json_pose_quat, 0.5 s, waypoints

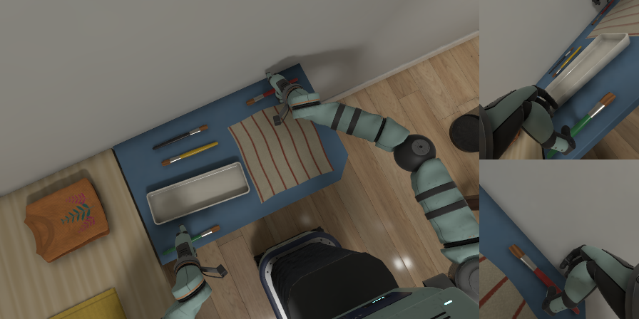R 747 -84 832, 17 0 -98, 98 6 17, 24, tips 13 13 91, 14 61 91, 5 36 62. L 427 333 854, 6 0 -100, -100 -2 -6, 23, tips 13 -14 91, 14 -63 91, 5 -37 62. Base. Camera 425 177 1845, 16 -7 -99, -41 -91 0
{"right": {"position": [0.747, -0.084, 0.832], "rotation": [0.062, 0.684, 0.724, 0.061], "gripper": 0.024, "thumb": [0.013, 0.013, 0.091], "index": [0.014, 0.061, 0.091], "middle": [0.005, 0.036, 0.062]}, "left": {"position": [0.427, 0.333, 0.854], "rotation": [0.019, -0.715, 0.698, -0.020], "gripper": 0.023, "thumb": [0.013, -0.014, 0.091], "index": [0.014, -0.063, 0.091], "middle": [0.005, -0.037, 0.062]}, "base": [0.000, 0.000, 0.000]}

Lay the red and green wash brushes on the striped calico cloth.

{"right": {"position": [0.747, -0.084, 0.831], "gripper": 0.019, "thumb": [0.014, 0.016, 0.090], "index": [0.014, 0.062, 0.091]}, "left": {"position": [0.425, 0.334, 0.831], "rotation": [0.019, -0.715, 0.698, -0.019], "gripper": 0.021, "thumb": [0.013, -0.014, 0.090], "index": [0.014, -0.061, 0.091]}}
